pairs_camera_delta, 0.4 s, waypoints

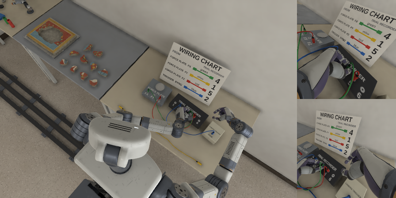R 407 97 1226, -55 17 82, 36 -83 42, 10, tips 15 29 124, 15 64 125, 7 44 74, -10 40 66, -22 39 59. L 273 87 1337, 71 0 70, 41 82 -41, 0, tips 15 -34 125, 17 -54 126, 7 -45 63, -10 -42 56, -22 -42 51. Base. Camera 2087, 2 -44 -90

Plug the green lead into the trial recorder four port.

R: position x=+1 y=+0 z=+1 grip=+1 index index_x=+0 index_y=+0 index_z=+0 middle middle_x=+0 middle_y=+0 middle_z=+0 ring ring_x=+0 ring_y=+0 ring_z=+0 little little_x=+1 little_y=+0 little_z=+0 | L: position x=-1 y=+6 z=+13 rotation rx=-0.2 ry=-0.3 rz=+0.1 grip=-1 thumb thumb_x=+6 thumb_y=-32 thumb_z=-14 index index_x=+5 index_y=+30 index_z=-16 middle middle_x=+0 middle_y=+1 middle_z=+1 ring ring_x=+0 ring_y=+0 ring_z=+0 little little_x=+1 little_y=+1 little_z=+0
